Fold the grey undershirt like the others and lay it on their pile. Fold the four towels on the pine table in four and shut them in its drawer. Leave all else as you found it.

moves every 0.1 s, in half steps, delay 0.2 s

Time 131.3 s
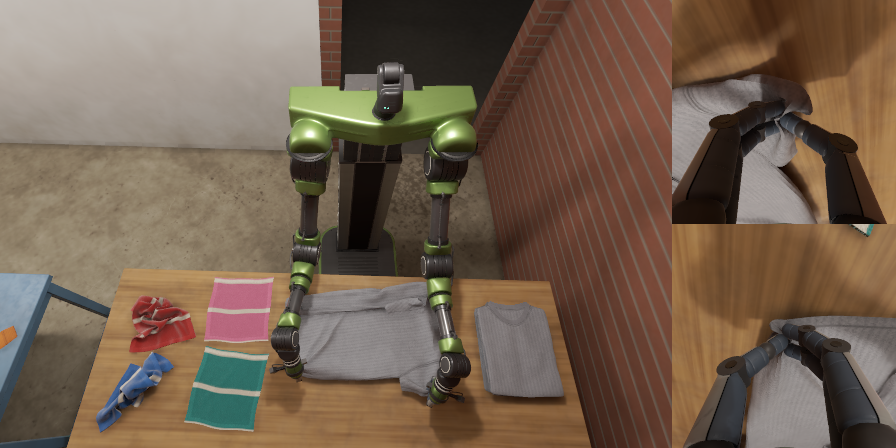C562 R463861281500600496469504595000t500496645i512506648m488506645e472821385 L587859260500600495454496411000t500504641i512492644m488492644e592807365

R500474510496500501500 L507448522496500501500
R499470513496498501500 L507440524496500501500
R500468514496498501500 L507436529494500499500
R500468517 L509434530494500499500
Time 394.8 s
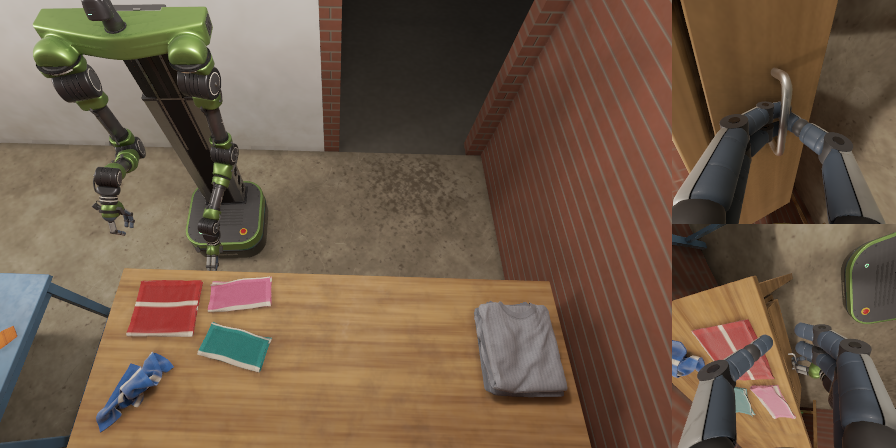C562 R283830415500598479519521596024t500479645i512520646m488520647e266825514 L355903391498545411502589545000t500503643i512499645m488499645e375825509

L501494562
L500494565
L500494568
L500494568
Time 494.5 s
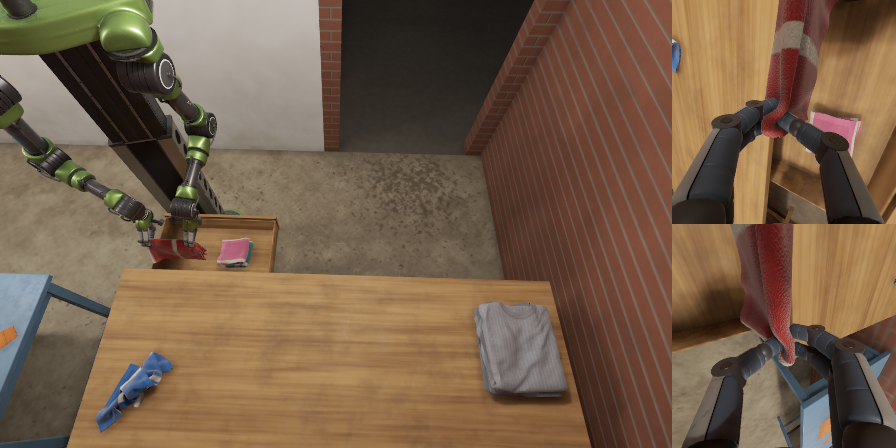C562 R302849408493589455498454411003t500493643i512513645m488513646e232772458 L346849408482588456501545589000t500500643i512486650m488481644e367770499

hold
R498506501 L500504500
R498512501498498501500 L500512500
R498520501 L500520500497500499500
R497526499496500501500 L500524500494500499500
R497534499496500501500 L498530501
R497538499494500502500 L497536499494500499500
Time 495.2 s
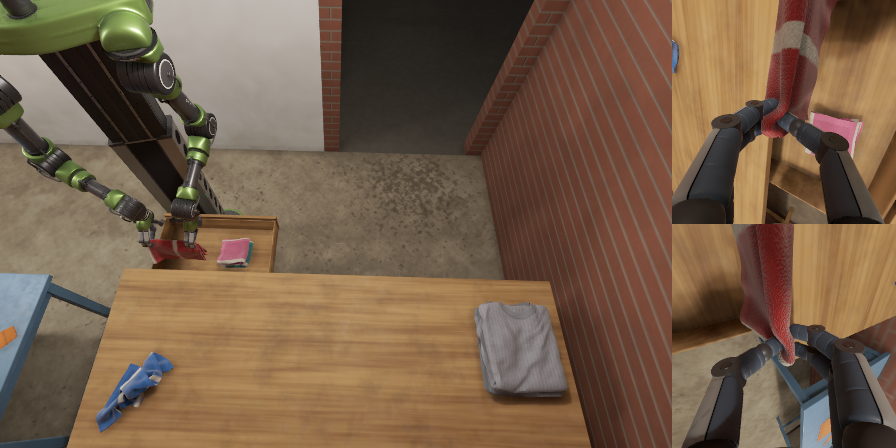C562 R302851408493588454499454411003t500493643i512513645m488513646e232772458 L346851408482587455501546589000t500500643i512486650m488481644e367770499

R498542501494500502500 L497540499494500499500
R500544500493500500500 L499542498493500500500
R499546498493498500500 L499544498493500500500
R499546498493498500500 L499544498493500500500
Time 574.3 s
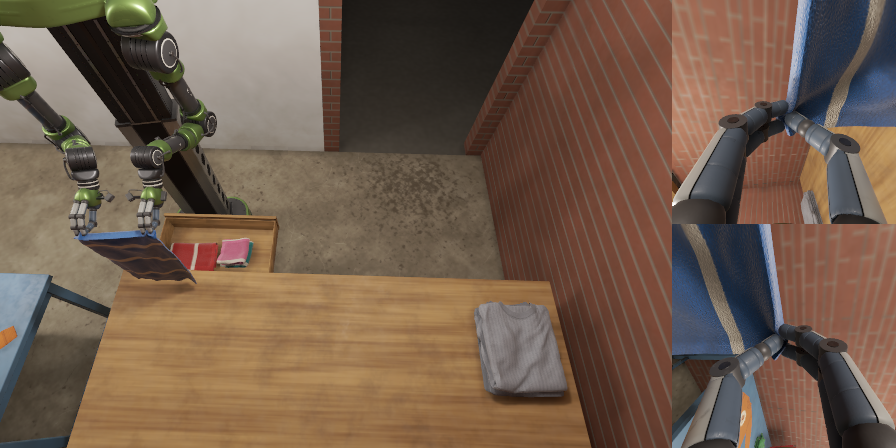C562 R297757376502514401500401486000t500491644i512503647m488502645e242772483 L349757377502514401499599514000t500510643i512497646m488495645e365772504

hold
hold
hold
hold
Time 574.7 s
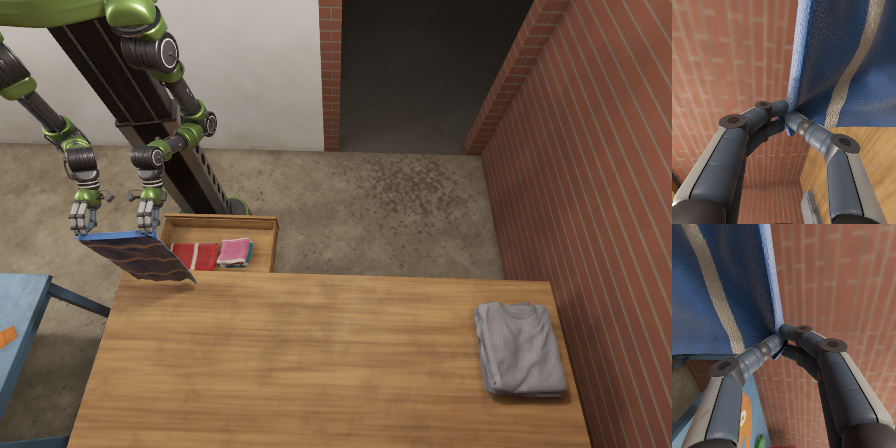C562 R297757376502514401500401486000t500491644i512503647m488502645e242772483 L349757377502514401499599514000t500510643i512497646m488495645e365772504

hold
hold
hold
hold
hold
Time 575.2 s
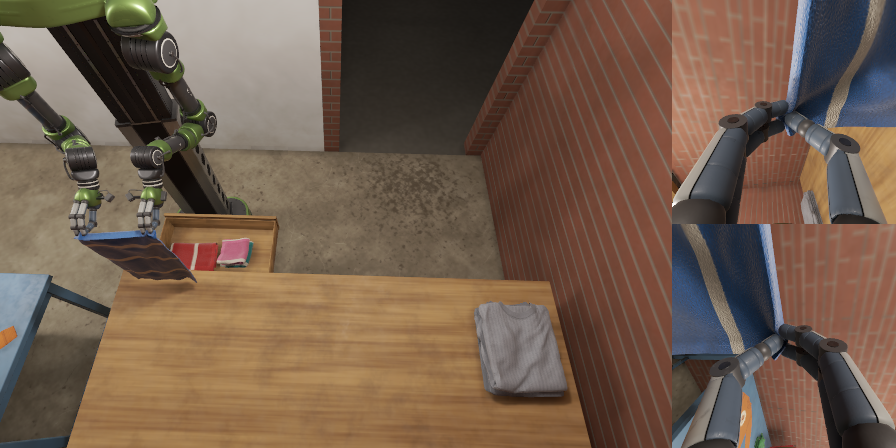C562 R297757376502514401500401486000t500491644i512503647m488502645e242772483 L349757377502514401499599514000t500510643i512497646m488495645e365772504

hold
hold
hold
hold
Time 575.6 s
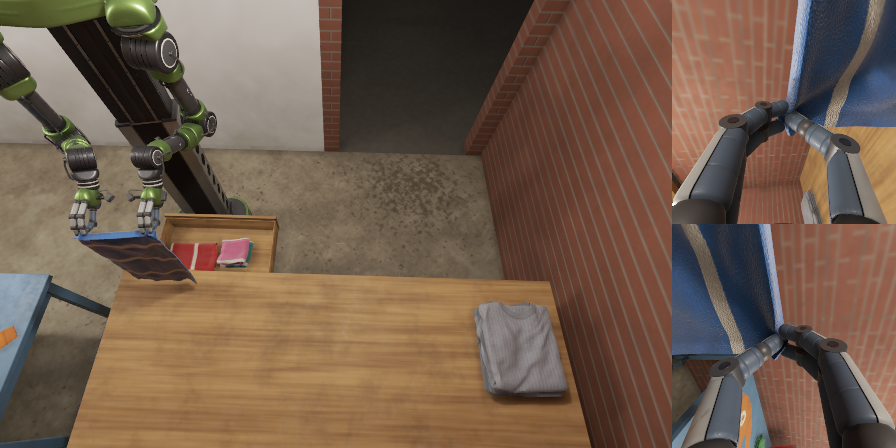C562 R297757376502514401500401486000t500491644i512503647m488502645e242772483 L349757377502514401499599514000t500510643i512497646m488495645e365772504

R498502497 L501502497502500499500
R499506491503500501500 L500506490
R500512483 L500510483504500499500
R501514477504500499500 L501514477
R500518471506500501500 L501520473506500501500
R499520467507500500500 L502522467507500500500
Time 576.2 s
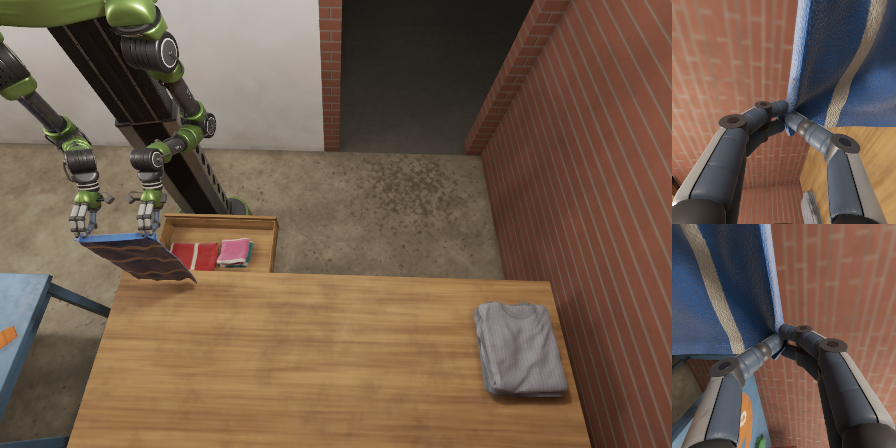C562 R297758374502515401500401485000t500491644i512503647m488502645e243772483 L349758375502515401500599515000t500510643i512497646m488495645e365772503

R500526464510500500500 L503526464510500500500
R500530461510500500500 L502528460510500500500
R501532458512500499500 L501532458512500499500
R500534457512500499500 L501534456512500499500
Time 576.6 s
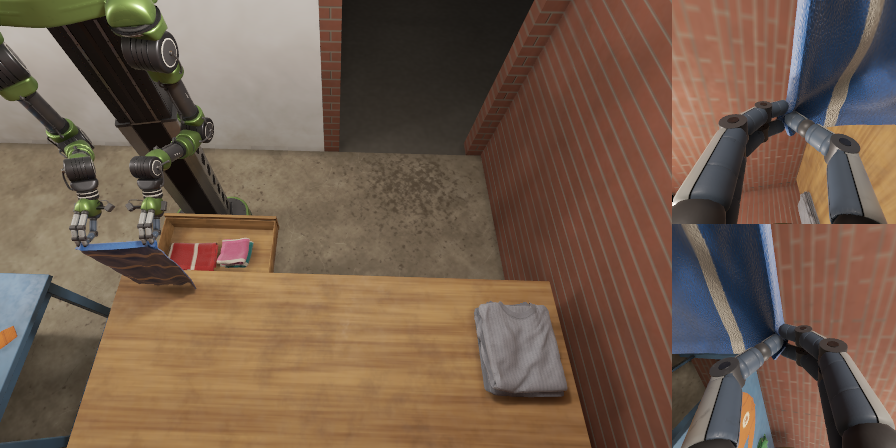C562 R297763368502520402500402480000t500491644i512503647m488501645e247773480 L350763369502519402500598519000t500510643i512497646m488495645e363773497

R499536455513500501500 L502536457514500500500
R500538457513500501500 L502538457514500500500
R500540457514500500500 L502538457514500500500
R500540457514500500500 L501540458514500500500
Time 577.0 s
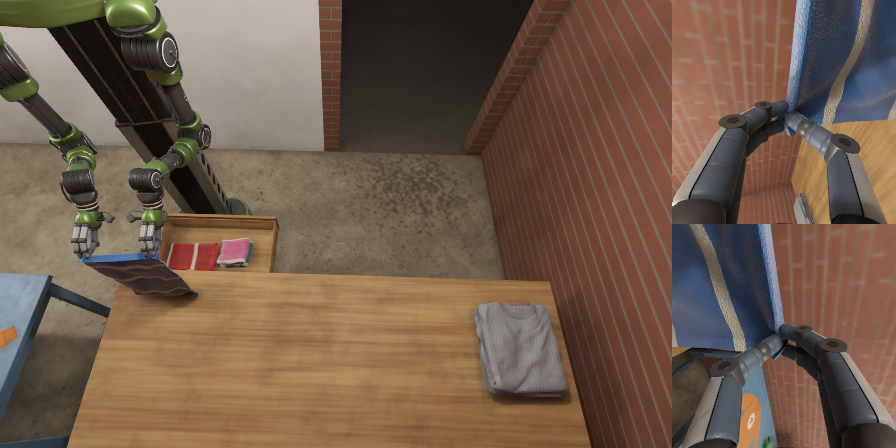C562 R297769360502526404501404474000t500491644i512503647m488501645e251773475 L350769361502526404500596526000t500510644i512497646m488495645e361773489

R500540457514500500500 L501540458513498501500
R499540460514500500500 L501540458513498501500
R499540460514500500500 L501540458514500500500
R499540460514500500500 L501540458514500500500
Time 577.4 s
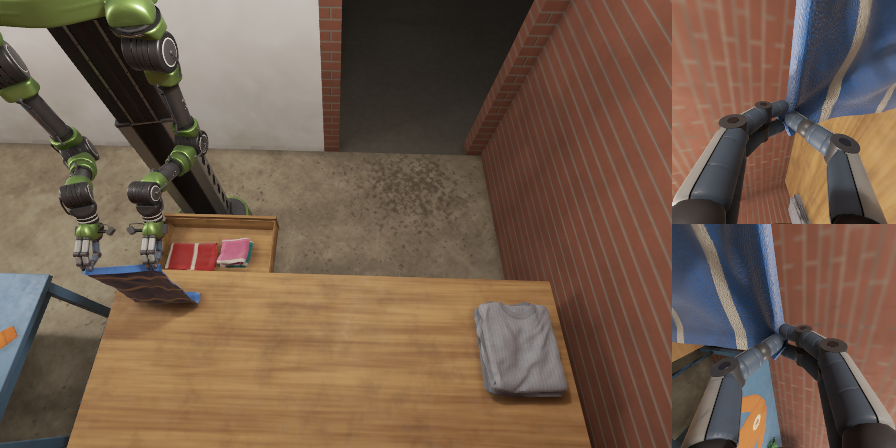C562 R297776352502534406501406466000t500491644i512503647m488501645e255773468 L350776353502534406499594534000t500510644i512497646m488495645e360773480

R501540458513500501500 L501540458514500500500
R501540458513500501500 L501540458514500500500
R501540458513500501500 L501540458514500500500
R500540457514500500500 L502540460513500501500
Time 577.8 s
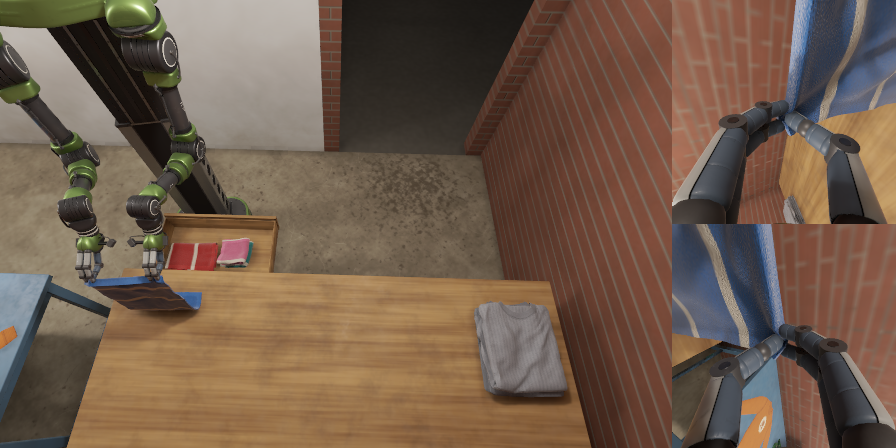C562 R297784345502542409501409458000t500491644i512503647m488501645e258772462 L350784346502542409499591542000t500510644i512497646m488495645e359772472

R498540458514500500500 L502542460513500501500
R501540458514500500500 L502540457513500501500
R499540460513500501500 L502540457513500501500
R501540458513500501500 L502540457514500500500
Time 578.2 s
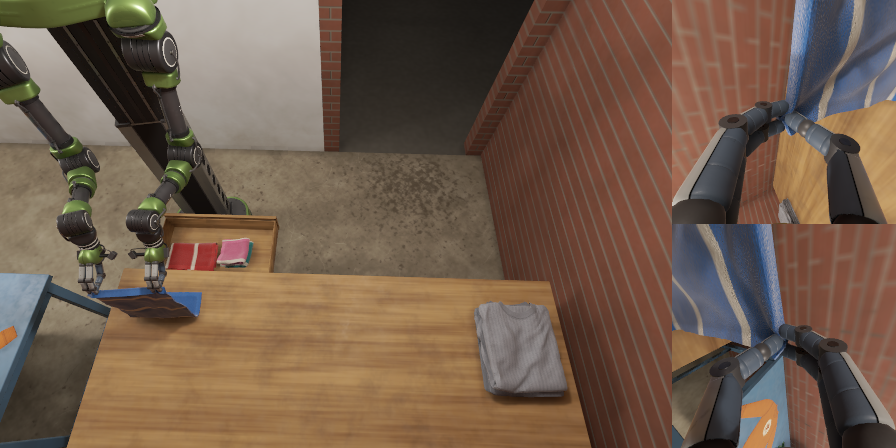C562 R297791337502549413501413451000t500491644i512503647m488501645e261771454 L350791338502549413499587549000t500510644i512497646m488495645e359770463

R501540458513500501500 L502540460514500500500
R501540458513500501500 L502540460513500498500
R498540458513500501500 L501540458512500499500
R499540460514500500500 L501540458513500501500
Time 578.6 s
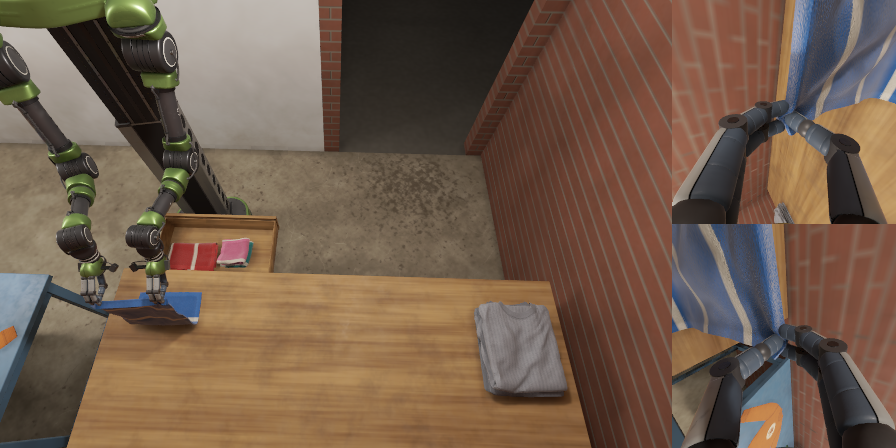C562 R298798329502555417501417445000t500491644i512503647m488501645e264769446 L351799331502556417499583556000t500510644i512497646m488495644e358766454

R499540460514500500500 L501540458513500501500
R499540460514500500500 L502540460513500501500
R499540460512500499500 L502538460512500499500
R500538461512500499500 L503536462512500499500
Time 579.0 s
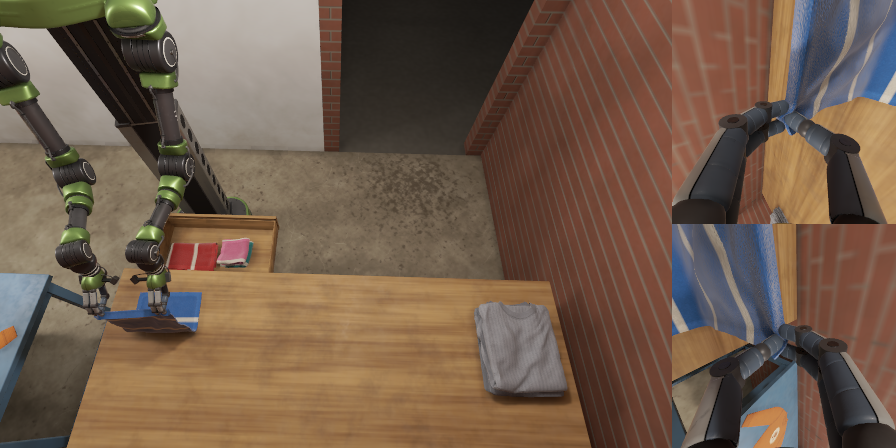C562 R298806322502562421501421438000t500491644i512503647m488501645e266765437 L351806323502562421499579562000t500510644i512497646m488495644e357762444

R501534466510500500500 L501534466512500499500
R500530468510500500500 L501530470510500500500
R499526474508500502500 L501526473508500502500
R499522477507500500500 L501522477507500500500
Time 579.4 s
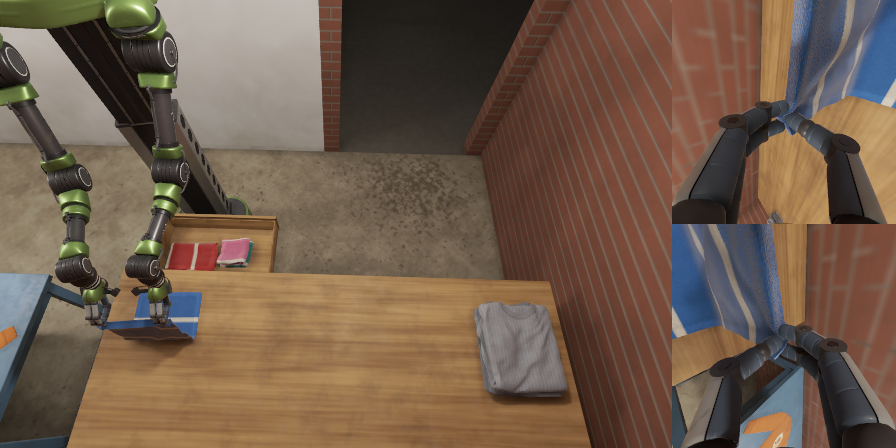C562 R298813315502567426501426433000t500491644i512503647m488501645e268760428 L351813316502567426499574567000t500510644i512497646m488495644e357755434

R499518481506500501500 L502518482
R500514486504500499500 L501514487504500499500
R500508493 L502508492
L502502499
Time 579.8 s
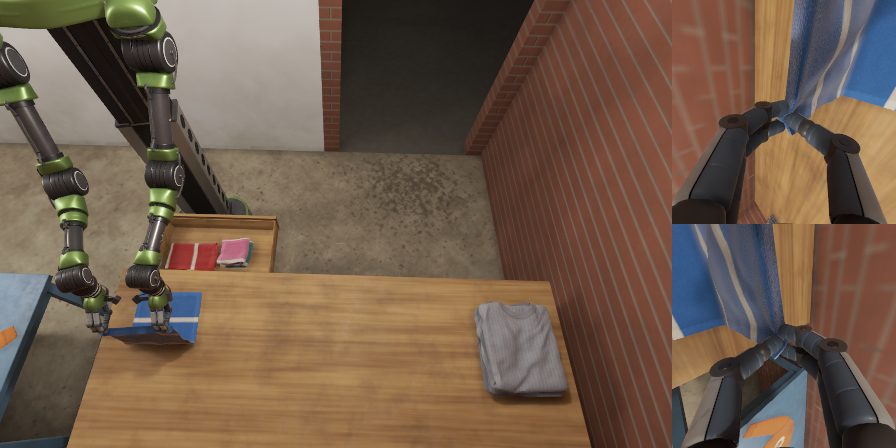C562 R298817311501570428501428430000t500491644i512503647m488501645e270756421 L351817312502570428499572570000t500510644i512497646m488495644e357748425

hold
L501496504
hold
hold
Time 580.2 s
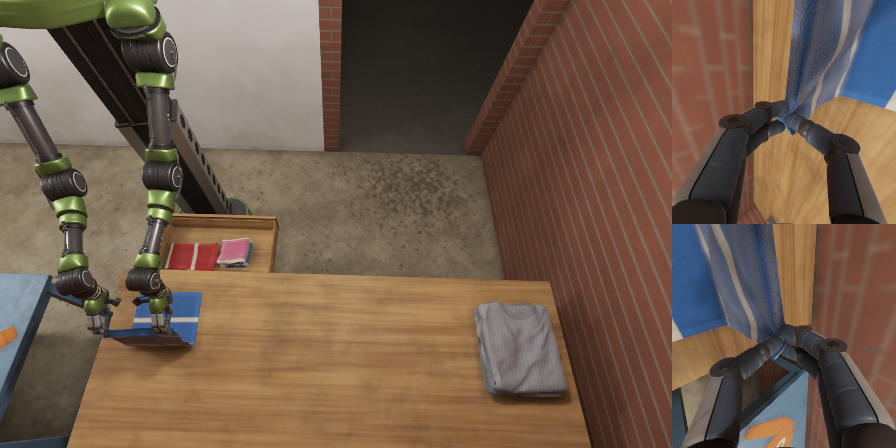C562 R298818310501570429501429430000t500491644i512503647m488501645e270754419 L351818311502571429499571571000t500510644i512497646m488495644e356746423

hold
hold
hold
hold
hold
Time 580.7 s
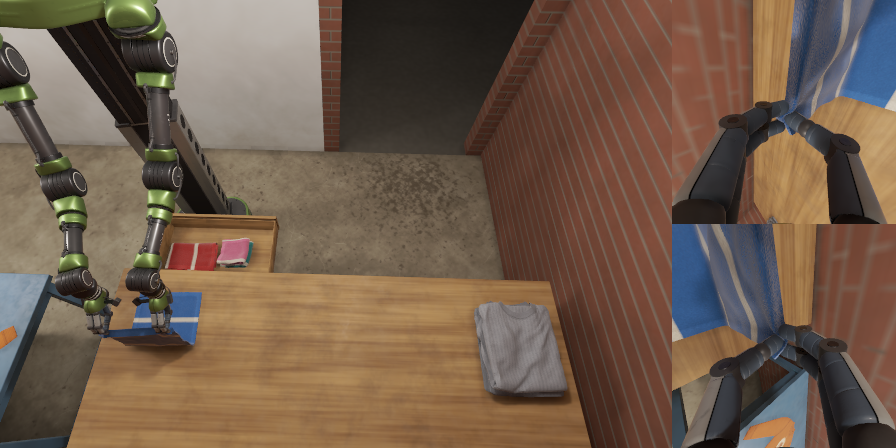C562 R298818310501570429501429430000t500491644i512503647m488501645e270754419 L351818311502571429499571570000t500510644i512497646m488495644e356746423

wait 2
R499506503 L501506504
R498514504 L501514504
R499524506503500501500 L500524507503500501500
R497532507 L498530508
R497538509 L498536511
R497544514503500501500 L500542514
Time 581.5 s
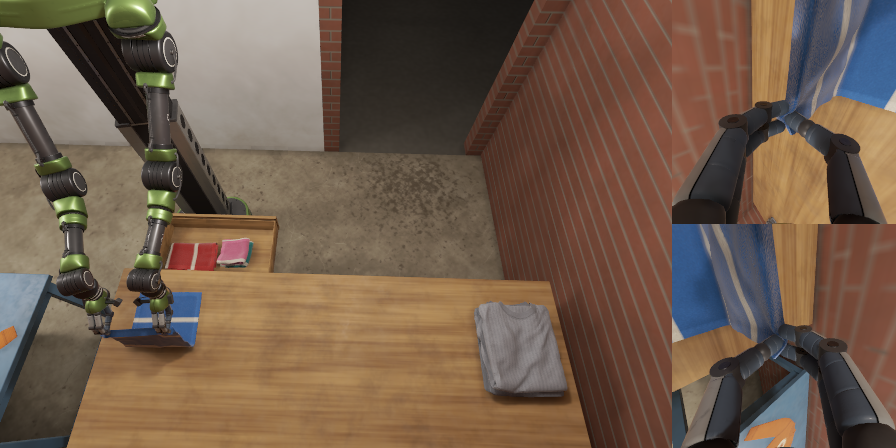C562 R298820310501571429501429429000t500491644i512503647m488501645e270754419 L351820311502571429499571571000t500510644i512497646m488495644e356745422

R498546518 L498544518502500499500
R497546521 L499546523503500501500
R496546527503498501500 L499544527503500501500
R497544531 L500542532503500501500
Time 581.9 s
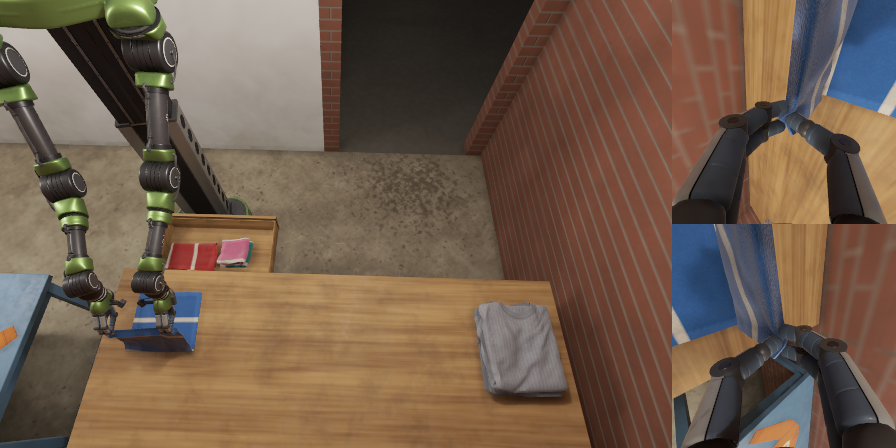C562 R298828311501572430501430428000t500491644i512503647m488501645e271753418 L351828313502571430498570571000t500510644i512497646m488495644e356742419

R497542536503500501500 L500540539
R496540541503500501500 L499538544503500501500
R496540544 L499538549
R496538548503500501500 L499536549503500501500
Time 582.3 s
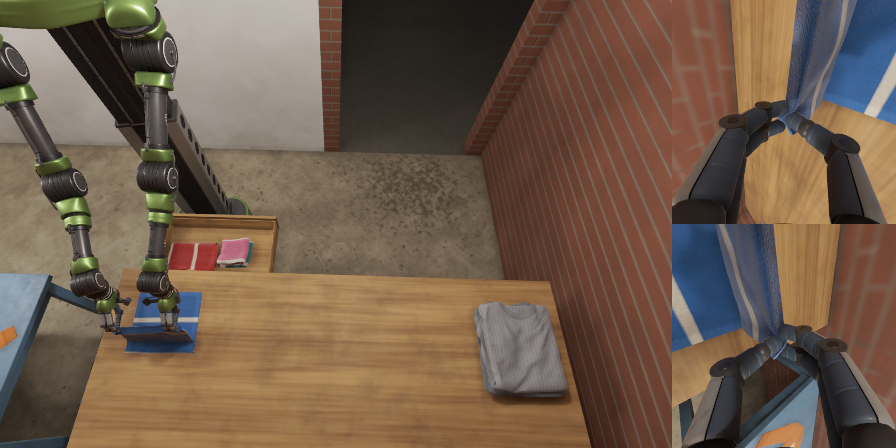C562 R297836316501573431502431427000t500491644i512503647m488501645e271755419 L350836316502573431498569573000t500510644i512497646m488495644e356741418

R497536546503500501500 L496536548
R497538546 L498536547503500498500
R496538544503500501500 L497536546
R496538544 L499536544503500501500
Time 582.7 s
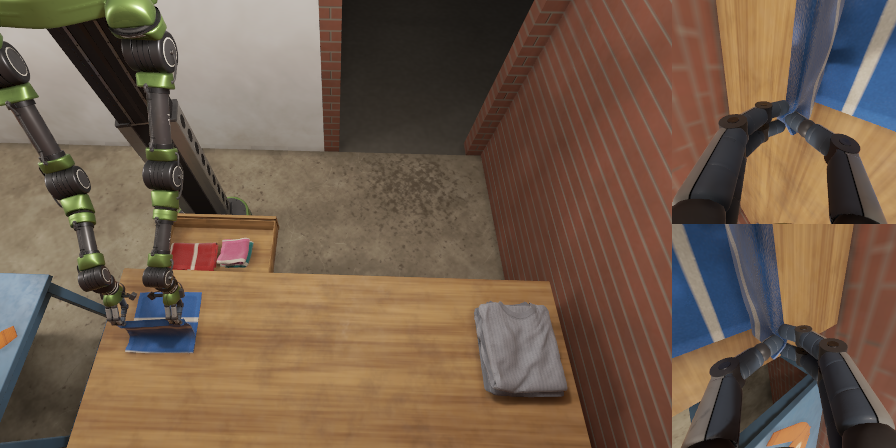C562 R297843323501574432502432426000t500491644i512503647m488501645e270758424 L350843324501574432498568574000t500510644i512497646m488495644e356748425

R498536543504500499500 L497536546503500501500
R497536546 L497536546
R497534546 L497534546503500501500
R497534546 L498534547
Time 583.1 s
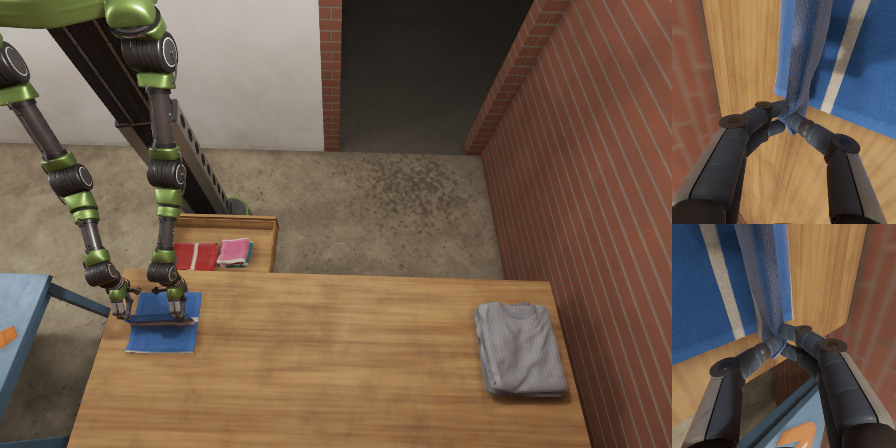C562 R297849330501575434502434425000t500491644i512503647m488501645e269761429 L349850331502575434498566575000t500510644i512497646m488495644e356752430

R497534546503500501500 L500532546503500501500
R498532543 L499530544
R497528538 L498526540
R496522534502500499500 L497524536502500499500
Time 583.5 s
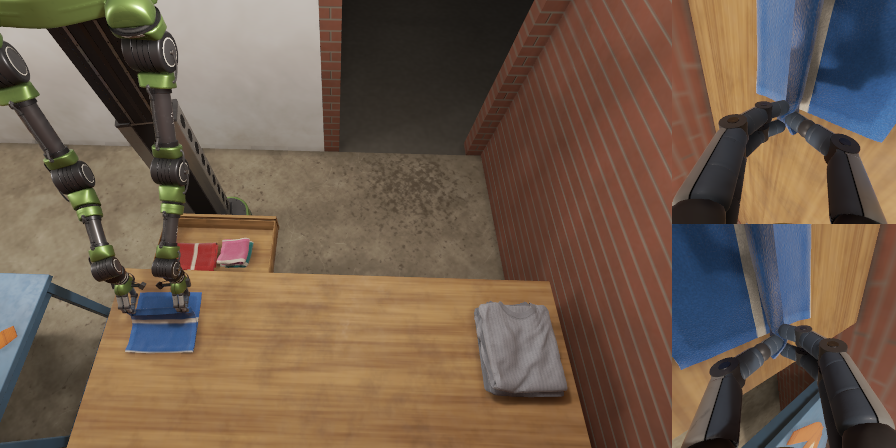C562 R296856338501576435502435424000t500491644i512503647m488501645e268763433 L349856339501576435498565576000t500510644i512497646m488495644e356756435

R497518528 L500518529
R497514524 L499512523
R498508516 L501506516
hold
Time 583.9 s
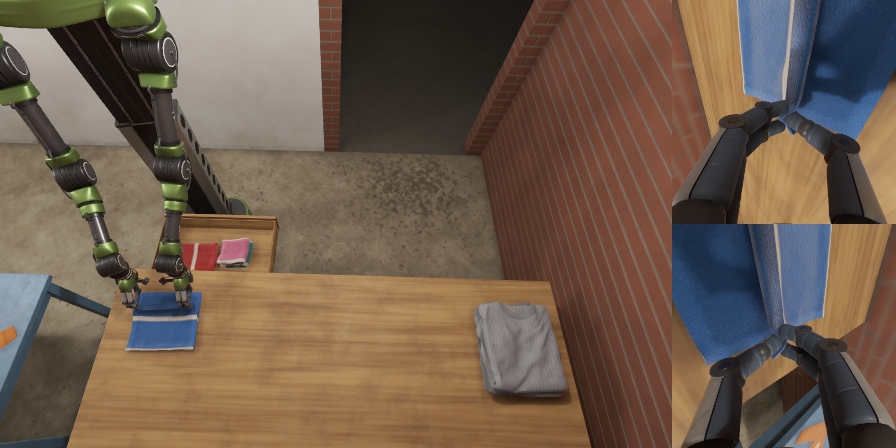C562 R296860344501577436502436424000t500491644i512503647m488501645e267765437 L349860345502576436498564576000t500510644i512497646m488495644e356759439

L501500504
hold
hold
hold
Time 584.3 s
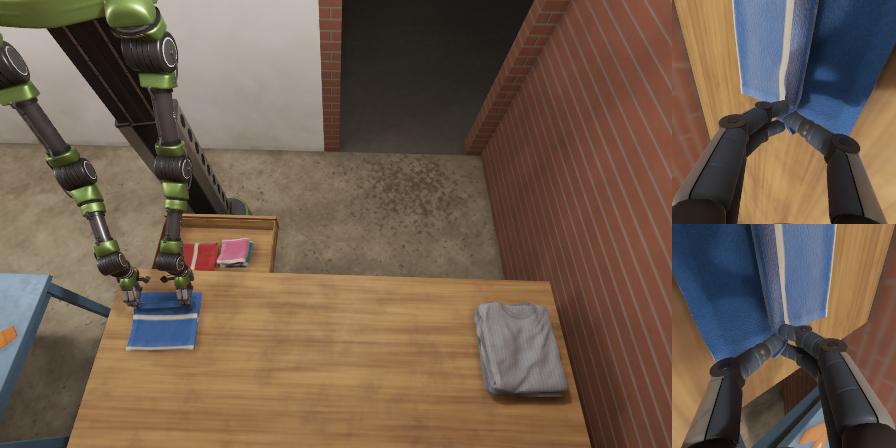C562 R296862345501577436502436423000t500491644i512503647m488501645e267765438 L349862346502576436498564576000t500510644i512497646m488495644e356760441

R499502506 L500502507
R498506508 L500506510
R500512514 L500512514
R500516517 L500516517498500501500
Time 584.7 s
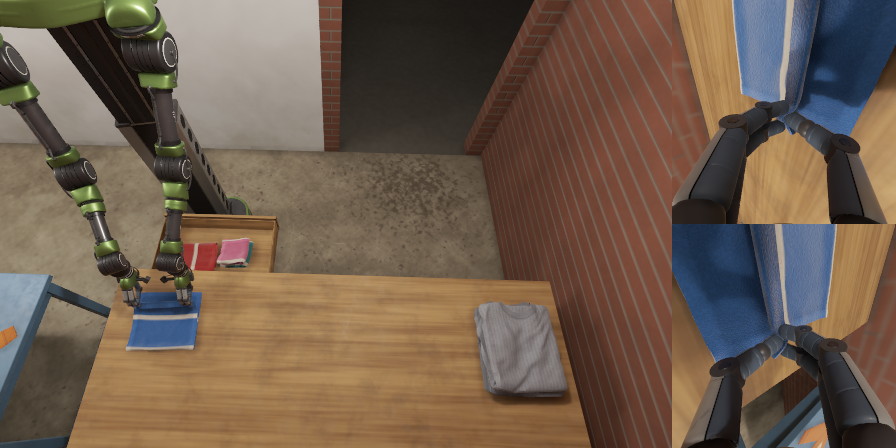C562 R296862345501577436502436423000t500491644i512503647m488501645e267765438 L349862346502576436498564576000t500510644i512497646m488495644e356760441

R499518520498500501500 L501518519
R497518521 L501518519498502501500
R499518523497502499500 L501516519497502499500
R499516523497502499500 L500516522497502499500
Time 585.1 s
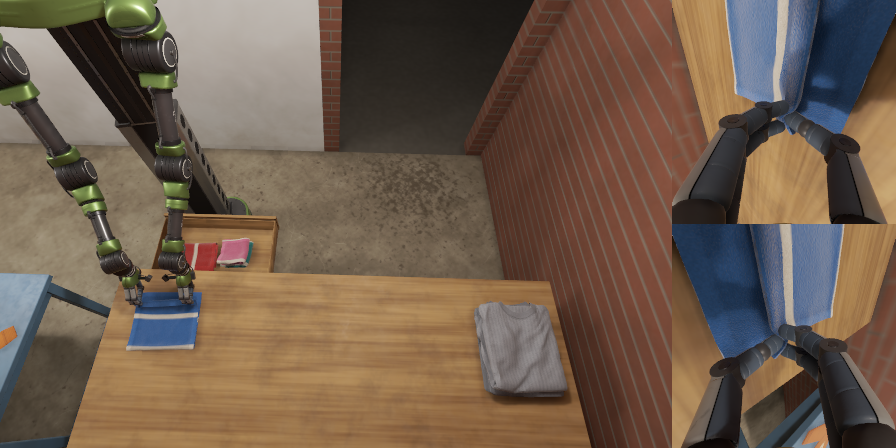C562 R296865348501576435502435424000t500491644i512503647m488501645e267766439 L348865349501576435498565576000t500510644i512497646m488495644e356760441

R497516524 L499516523497502499500
R497514524497502499500 L500514522
R499512523 L499512520497502499500
R500510517498502501500 L498508516
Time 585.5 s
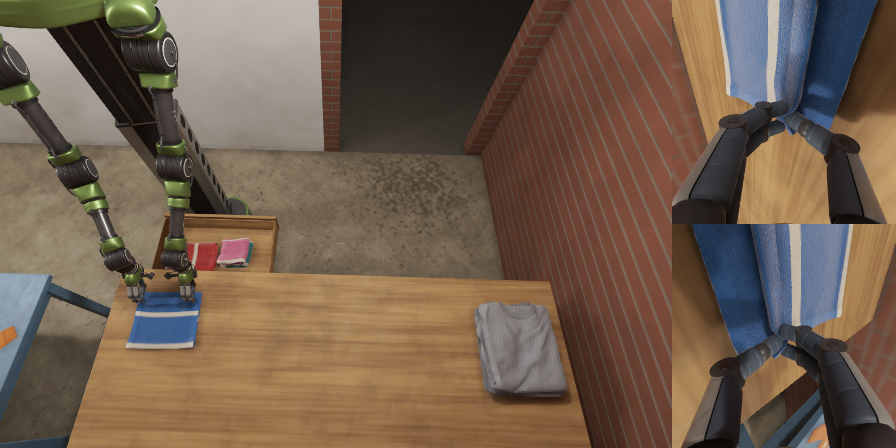C562 R296868351501575434501434425000t500491644i512503647m488501645e266767441 L348868352501575434499566575000t500510644i512497646m488495644e356761443

L500504510
R498502508
hold
R499498503
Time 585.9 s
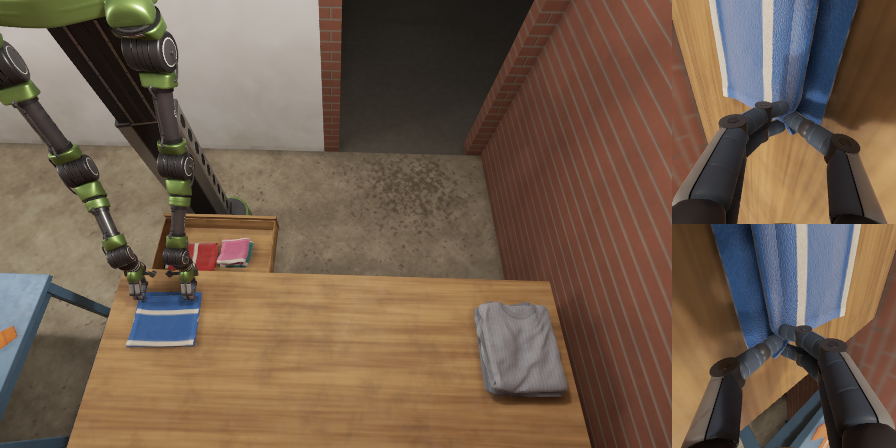C562 R295870354500575434500434425000t500491644i512503647m488501645e266767443 L348870354500574433500567574000t500510644i512497646m488495644e356762445

hold
Rt500525486m500482491 Lt500478488i500519490
Rt500517491i500488493m500490495 Lt500485492i500511493m500508495
Rt500501498i500504498m500506500 Lt500499499i500495499m500495500
Rt500490501i500516500m500516501 Lt500510502i500485501m500486502
Rt500488501i500517500m500519502 Lt500512502i500484501m500485502
Rt500487502i500517501m500517502 Lt500513502i500485501m500487502
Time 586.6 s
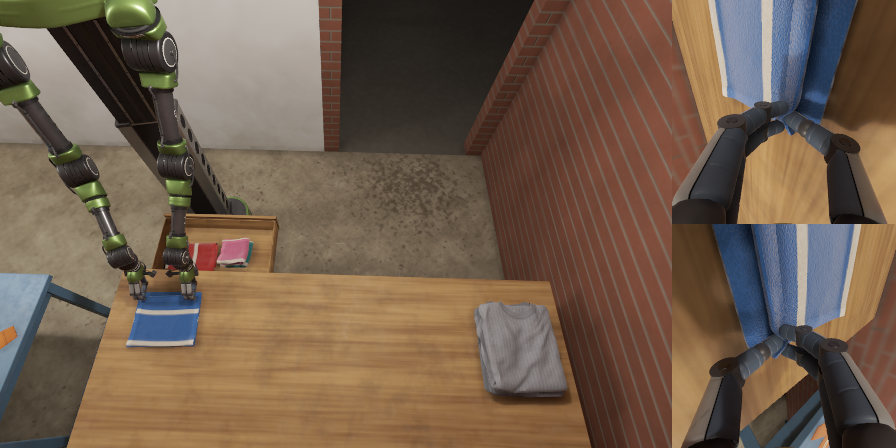C562 R296870354500575434500434425000t500490644i512504646m488503645e266767443 L348870354500575433500567575000t500510643i512495646m488494644e356762445

Rt500494501i500507501m500508501 Lt500506501i500493500m500494501
Rt500499500i500502500m500502500 Lt500501500i500498500m500499500
Ri500499500m500499500 Li500501500m500501500
hold
